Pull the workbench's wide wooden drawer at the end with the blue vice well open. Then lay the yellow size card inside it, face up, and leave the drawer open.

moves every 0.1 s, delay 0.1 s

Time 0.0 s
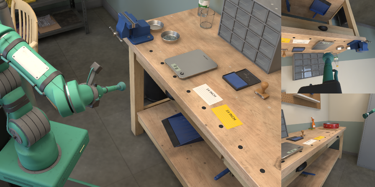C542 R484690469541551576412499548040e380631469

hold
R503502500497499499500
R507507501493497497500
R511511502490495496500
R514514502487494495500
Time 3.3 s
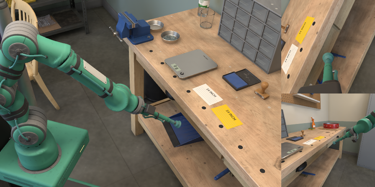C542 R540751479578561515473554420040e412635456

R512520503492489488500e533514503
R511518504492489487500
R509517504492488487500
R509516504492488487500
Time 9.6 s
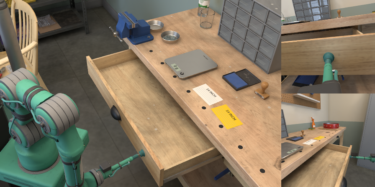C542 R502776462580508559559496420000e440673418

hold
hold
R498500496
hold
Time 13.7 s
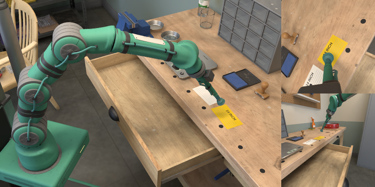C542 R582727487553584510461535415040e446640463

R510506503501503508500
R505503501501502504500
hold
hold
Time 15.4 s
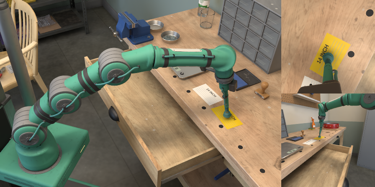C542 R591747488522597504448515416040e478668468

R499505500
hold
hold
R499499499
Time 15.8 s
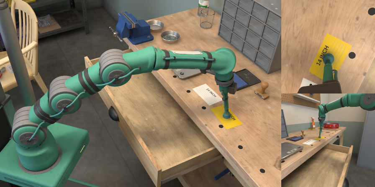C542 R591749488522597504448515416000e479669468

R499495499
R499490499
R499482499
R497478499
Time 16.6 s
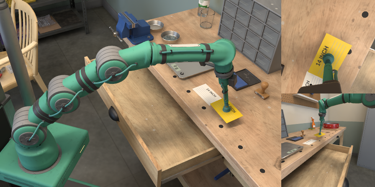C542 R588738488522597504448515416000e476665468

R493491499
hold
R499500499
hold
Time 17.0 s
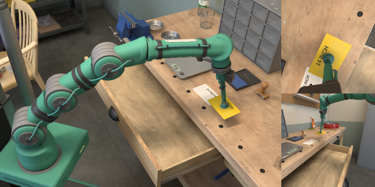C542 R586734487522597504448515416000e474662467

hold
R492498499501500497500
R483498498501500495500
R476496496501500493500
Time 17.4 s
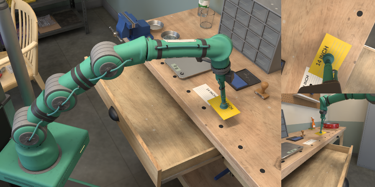C542 R584734487523597504448516416000e471659467

R474499496501500494500
R472498496501500494500
R470499496501500494500e461473494
R467500495501499494500e461475493
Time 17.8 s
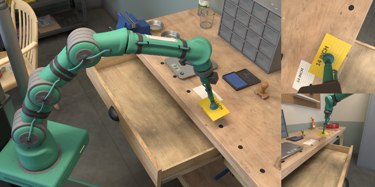C542 R573733486534594506450523417000e454645464

R463501495501499495500e459478493
R458503494501500496500e457481492
R455505494501500497500e457483492
R453510493
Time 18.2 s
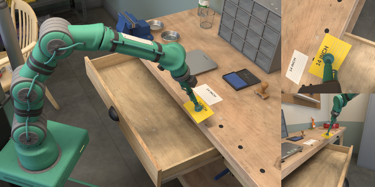C542 R557734484542590508453529417000e435635461

R453517493500499502500
R457527494499499506500
R466537494498500509500
R481545496498500511500
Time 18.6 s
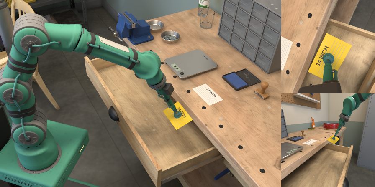C542 R537742481541591508453528416000e421631458

R492550498498500512500
R498551499498500512500
R499548499498500511500
R499543499498500508500
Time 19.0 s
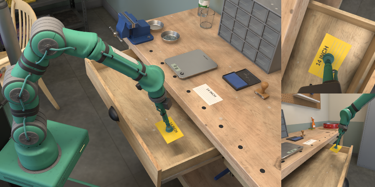C542 R531763480524597505449517415000e434636461

R500537499499500505500
R500532499500500503500
R499528499
R499522500500500500500
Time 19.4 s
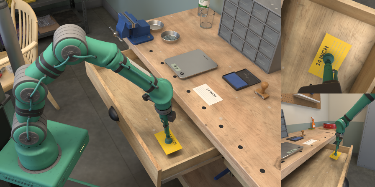C542 R531781480514599503448510415000e448643463

R500516500
R500512500
R500507499
R500504499
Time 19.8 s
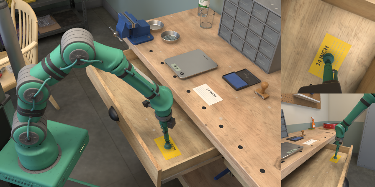C542 R531789480514599503448510415000e452647464

R500504499500500499530
hold
hold
hold
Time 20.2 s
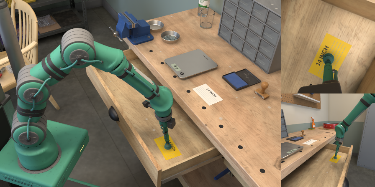C542 R531789480514599503448510415000e452647464

hold
hold
hold
hold
R498496499
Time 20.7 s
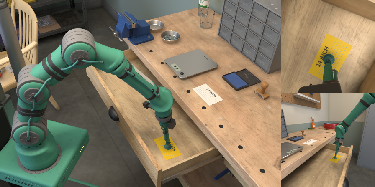C542 R531790480514599503448510415040e452647464

R498490499
R498482499
R499475499
R498467499500500499500
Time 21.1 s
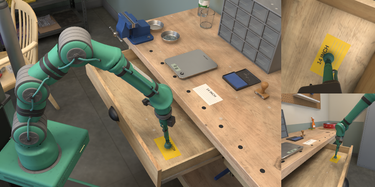C542 R531784480515599503448510415040e450645464

R496462498501500498500
R494456497501500496500
R493452496501501494500
R492451496502501492500
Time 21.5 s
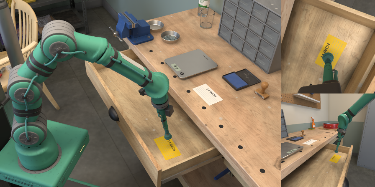C542 R529767479520598504448514415040e439638462

R492453496502500490500
R492458496502500489500
R492464496502501490500
R493471496501501492500
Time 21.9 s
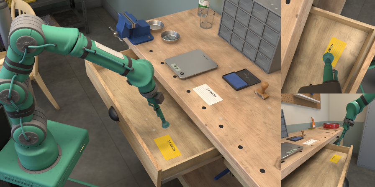C542 R526748477535593507451525417040e418630457

R495478497501500493500
R498488499
hold
hold
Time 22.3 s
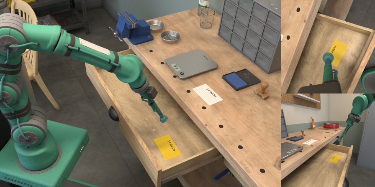C542 R524740476543590508453530417040e406629455

R500499499
hold
hold
hold
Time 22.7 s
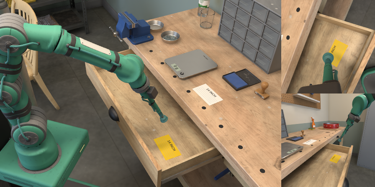C542 R524740476542590508453529417040e406629455

hold
hold
hold
hold
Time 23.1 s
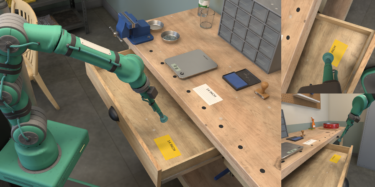C542 R524740476542590508453529417040e406629455

done
